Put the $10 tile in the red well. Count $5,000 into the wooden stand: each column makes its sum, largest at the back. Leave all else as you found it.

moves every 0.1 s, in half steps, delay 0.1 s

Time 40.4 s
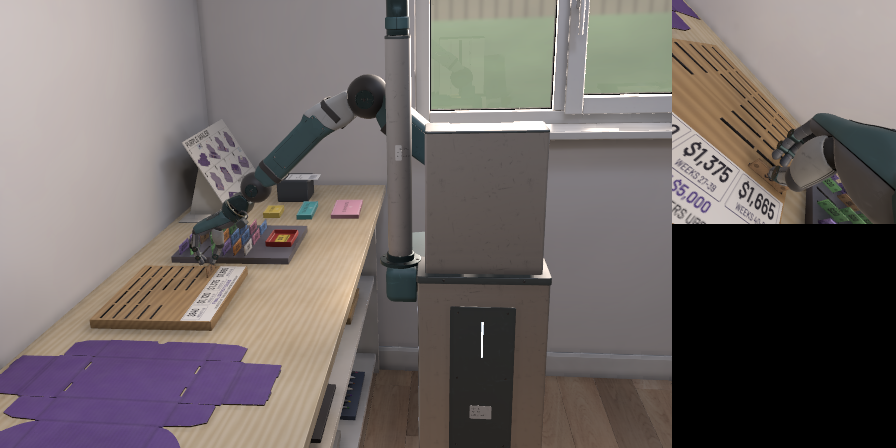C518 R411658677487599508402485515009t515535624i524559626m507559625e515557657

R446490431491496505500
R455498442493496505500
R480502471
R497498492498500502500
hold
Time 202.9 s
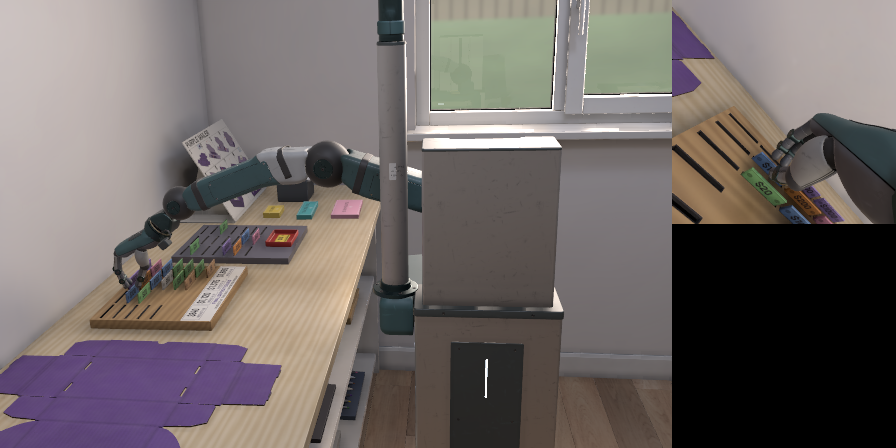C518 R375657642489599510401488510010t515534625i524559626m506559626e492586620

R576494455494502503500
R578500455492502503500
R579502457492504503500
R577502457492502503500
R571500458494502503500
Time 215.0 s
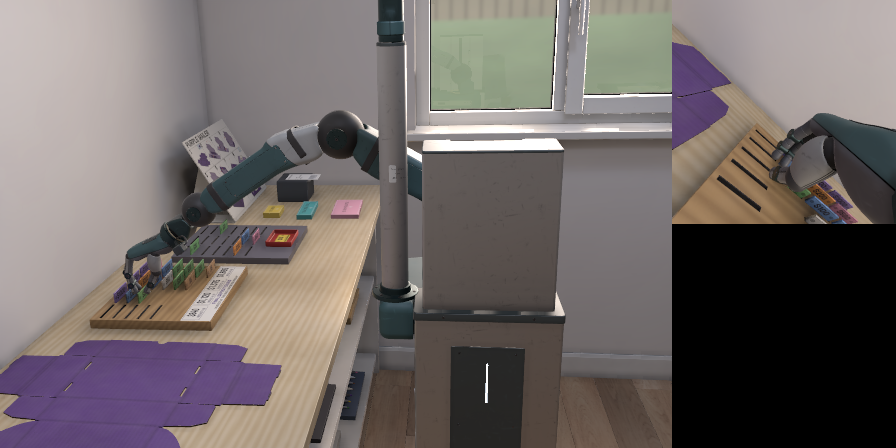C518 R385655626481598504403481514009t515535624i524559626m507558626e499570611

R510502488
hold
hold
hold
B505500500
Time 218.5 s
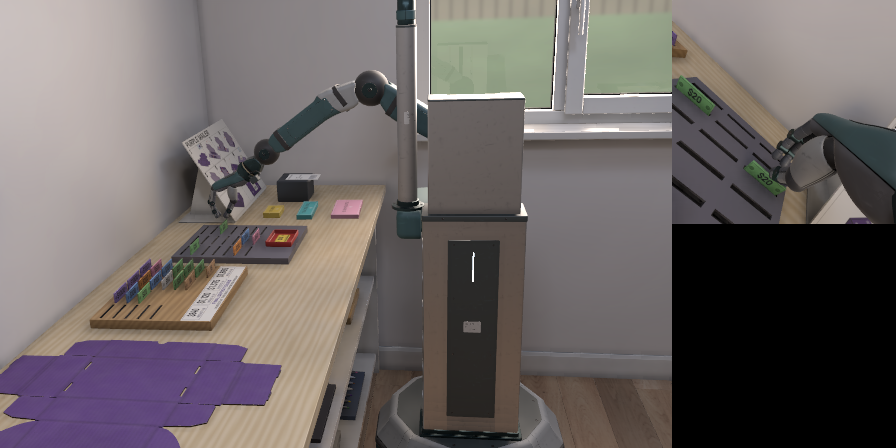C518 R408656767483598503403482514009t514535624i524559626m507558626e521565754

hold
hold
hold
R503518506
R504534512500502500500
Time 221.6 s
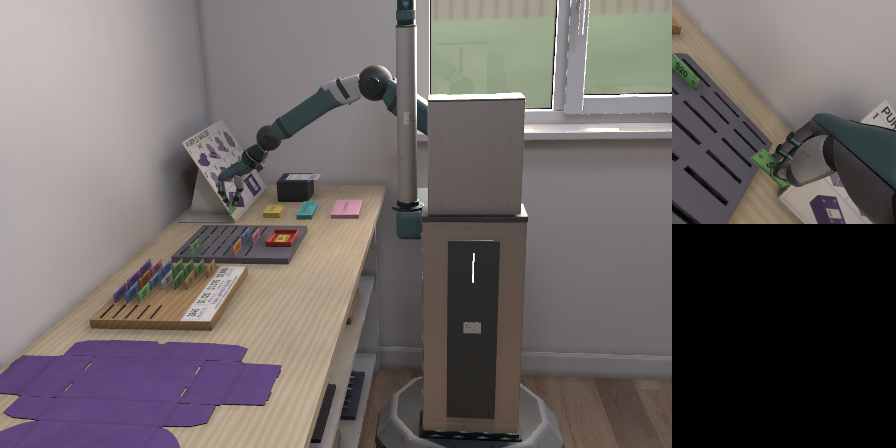C518 R413650779492599509401491512000t515539625i524553626m506553626e524563758

B473500500
B467500500
B460500500
B454500500
B449500500
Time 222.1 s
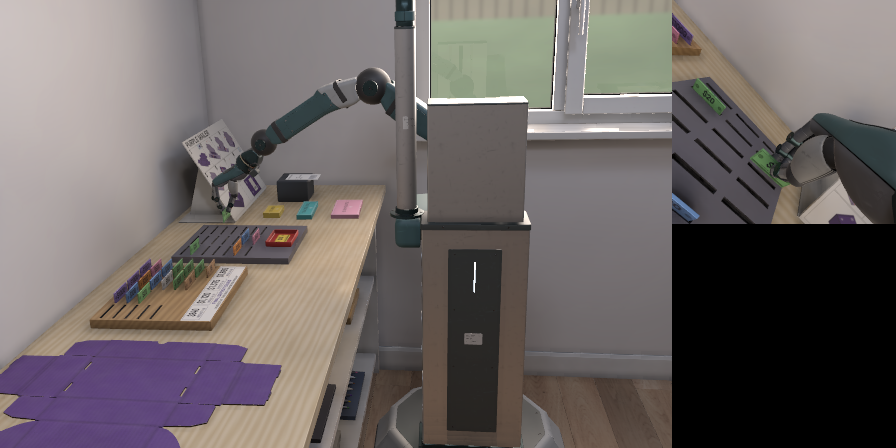C518 R411650761492599509401491512000t515539625i524553626m506553626e522563742

B445500500
B441500500
B437500500
B433500500
B431500500
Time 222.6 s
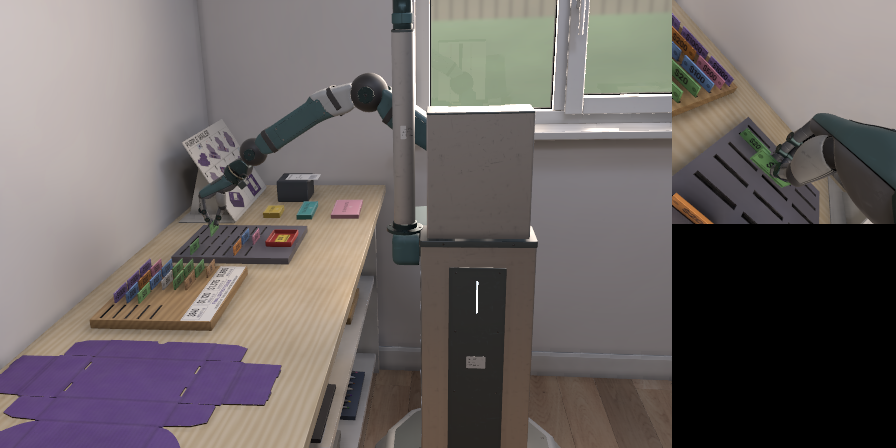C518 R407650729492599509401491512000t515539625i524553626m506553626e518563711

B430500500
B429500500
B428500500
B429500500
B430500500
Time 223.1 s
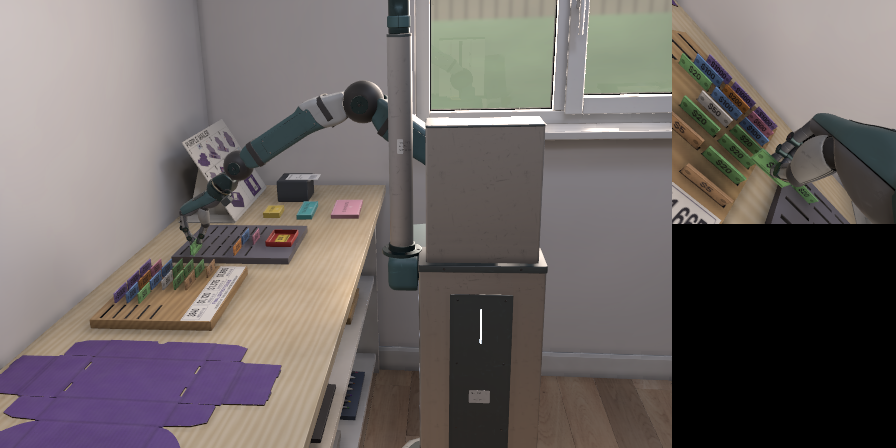C518 R401650690492599509401491512000t515539625i524553626m506553626e513563672

B431500500
B434500500
B437500500
B441500500
B445500500
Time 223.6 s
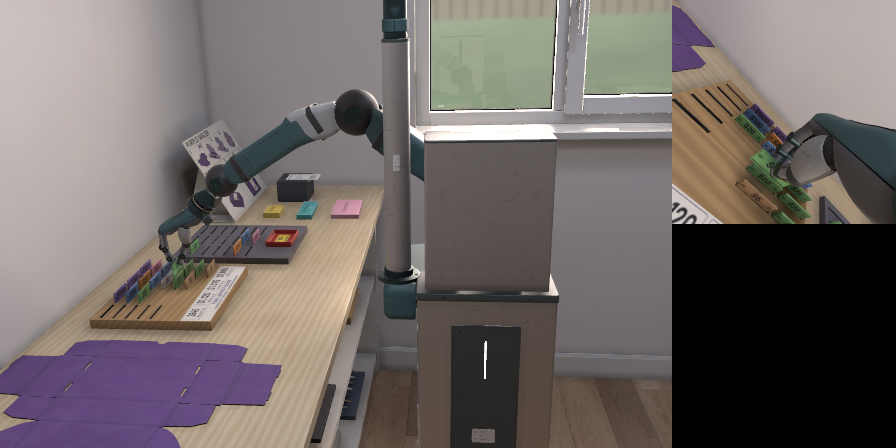C518 R397650654492599509401491512000t515539625i524553626m506553626e508563636

B450500501
B456500500
Rt500508497i499495498m500496498 B462500500
B467500500
B473500500
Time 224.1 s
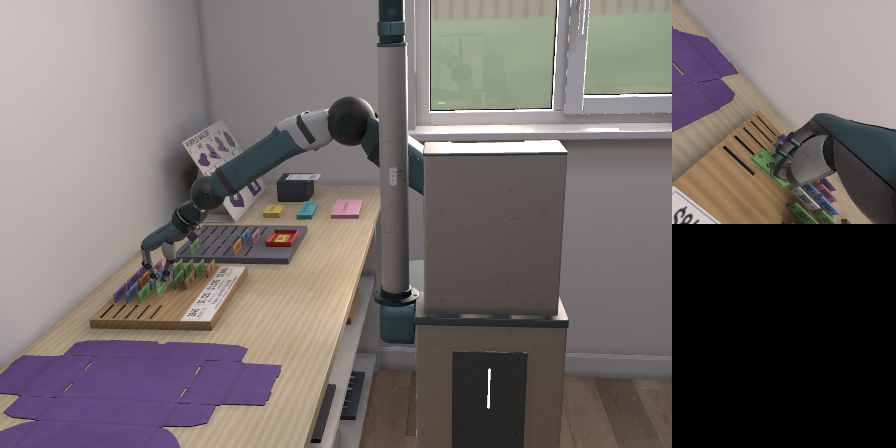C518 R393650629492599509401491512000t515539624i524553625m506553626e505563609

B480500500
B488500500
B495500500
hold
hold
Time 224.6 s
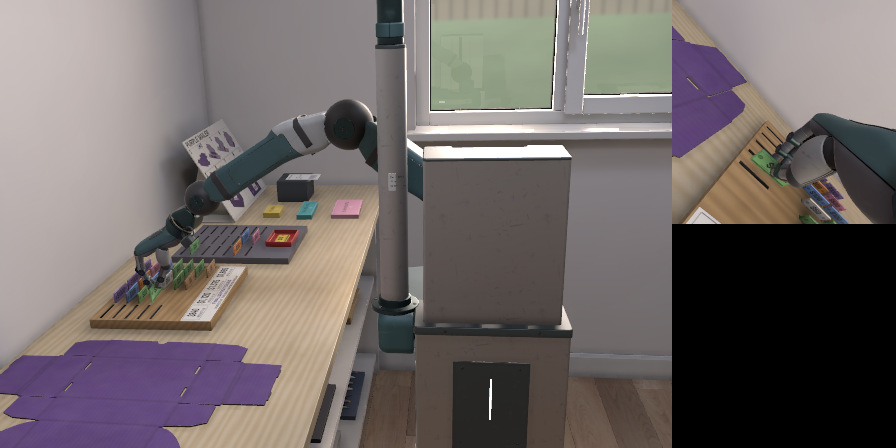C518 R392650622492599509401491512000t514539624i524552625m506553625e503563600

R500520500498502500500
R500538500496504503500
R498538502
R496528503
R492520501
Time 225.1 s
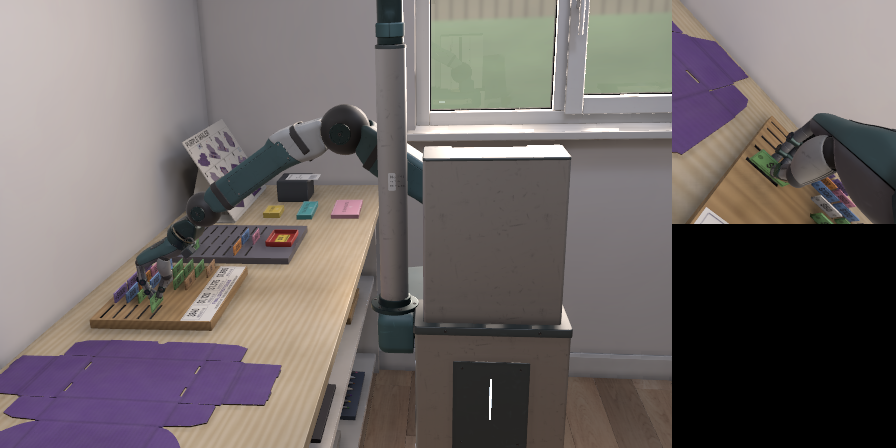C518 R392657622491599508401490514000t514539624i524552625m506553625e501565601

R490516501
R494508501
R502506500
R502510498
R502514500
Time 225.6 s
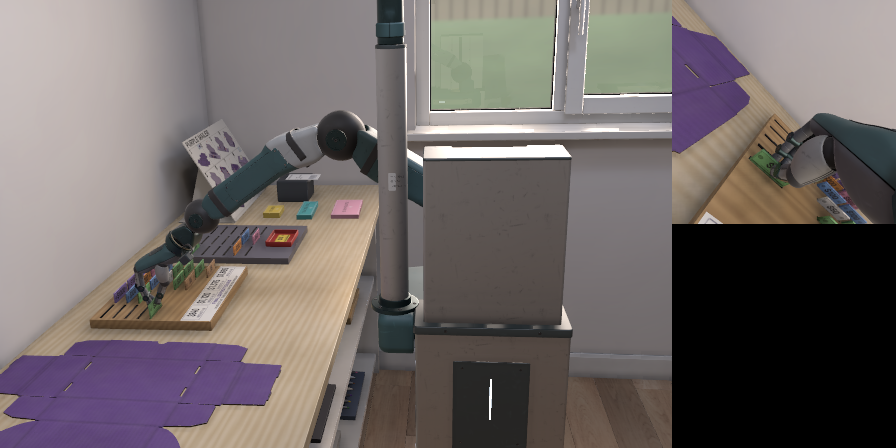C518 R390660622491599508401490514000t514539624i524552625m506553625e499568601

hold
R502502500
hold
R500500500
Rt501506499i499497499m500497499
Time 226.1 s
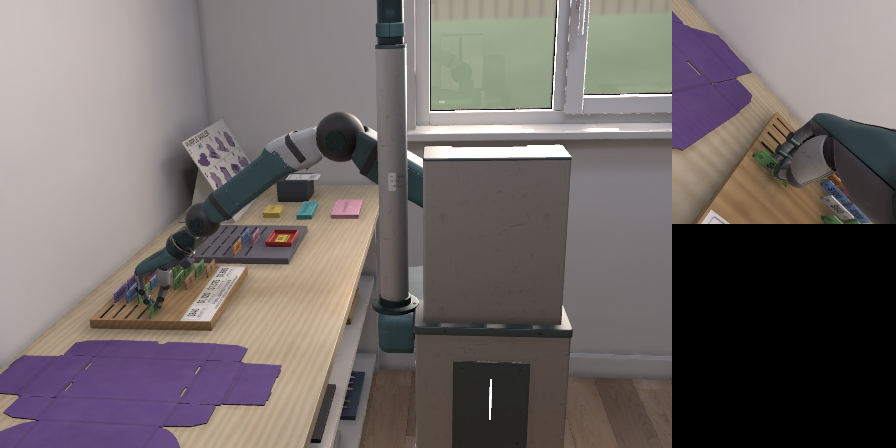C518 R391662622491599508401490514000t514539624i524552625m506553625e499569601

Rt500502500i500499500m500499500
Rt500499500i500501500m500501500
Rt500497500i500503500m500503500
Rt500496500i500505500m500504500
Ri500504500m500504500
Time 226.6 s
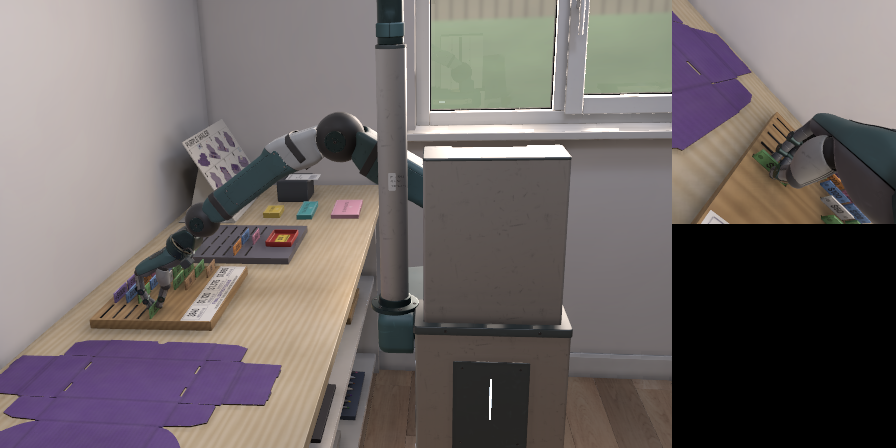C518 R391662622491599508401490514004t514536625i524554625m506555626e499569601

Rt500499500i500503500m500503500
Ri500502500
hold
Rt501501500
R500496500
R500486500
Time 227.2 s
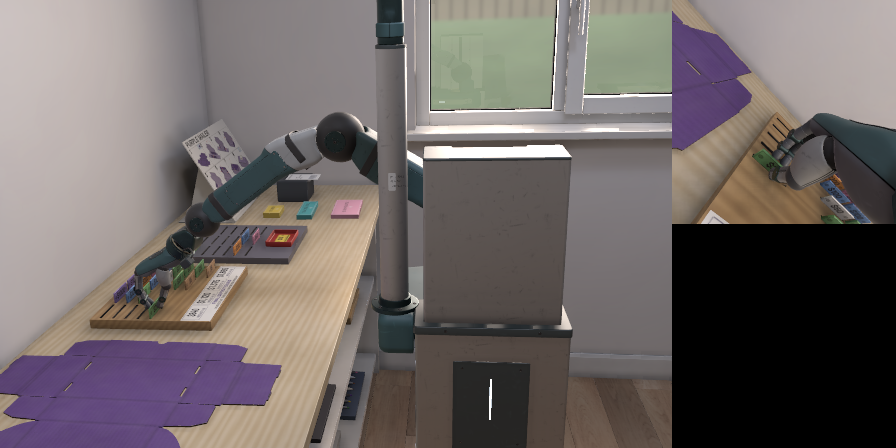C518 R391662622491599508401490514009t515535625i524559625m506558626e499569601

R497474496
R481470480497500504500
R463472463495500509500
R449484450493500511500
R446494447493500511500
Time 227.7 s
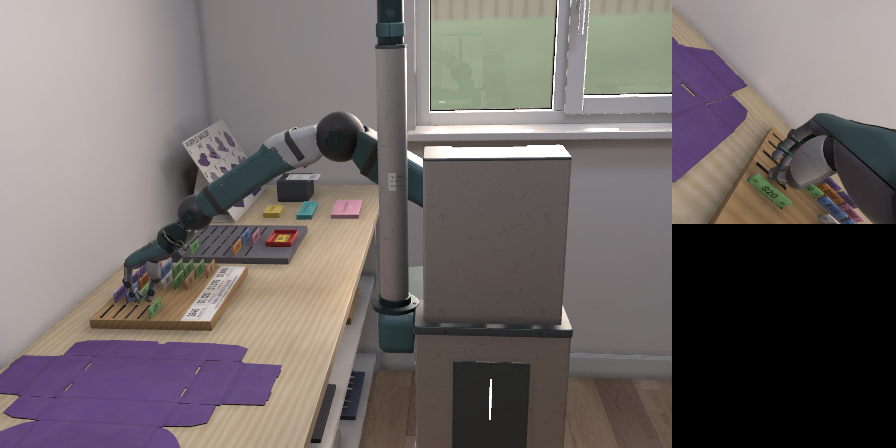C518 R385656616487599506402486514009t515535625i524559625m506558626e499568599

R465500464495500507500
hold
R500498498
hold
hold
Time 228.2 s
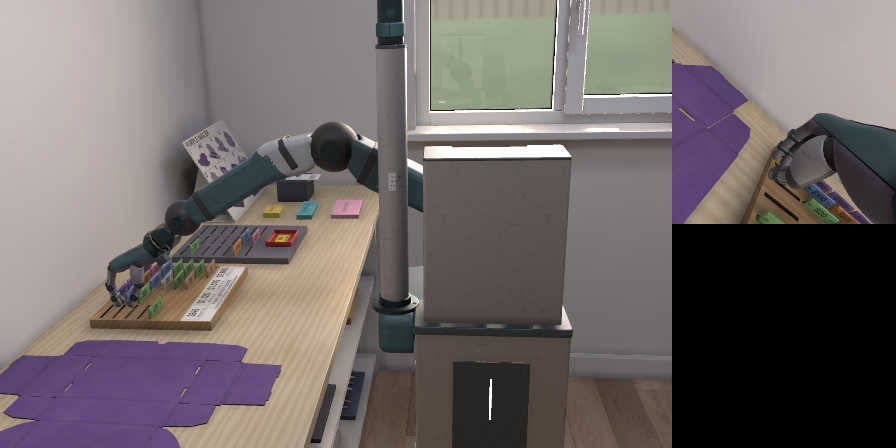C518 R379655610483599503403483515009t515535625i524559626m506558626e496573597

B504500500
B512500500
B521500500
B530500500
B538500500
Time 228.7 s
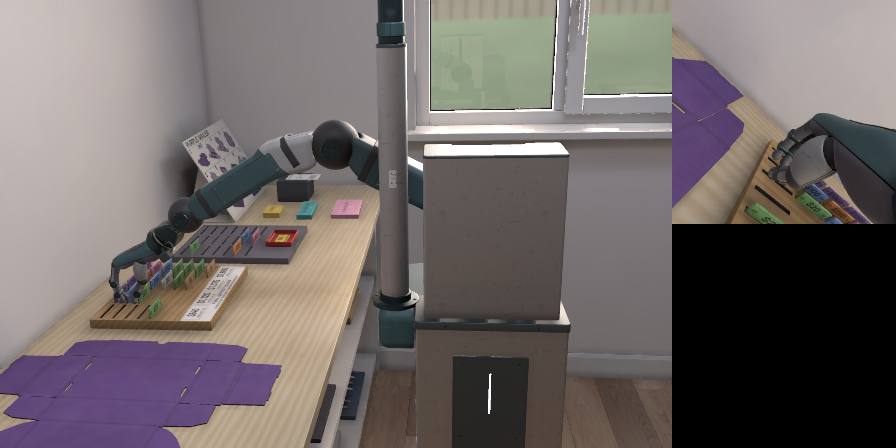C518 R379656617483599503403483515009t515535625i524559626m506558626e496572601

B545500500
B551500500
B557500500
B562500500
B565500499
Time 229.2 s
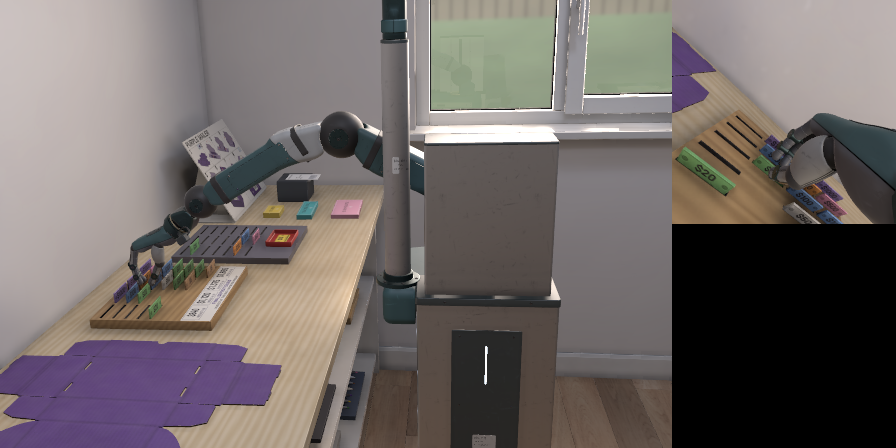C518 R383656644483599503403483515009t515535625i524559626m506558626e500572627

B568500499
B569500500
B569500500
B567500500
B565500500
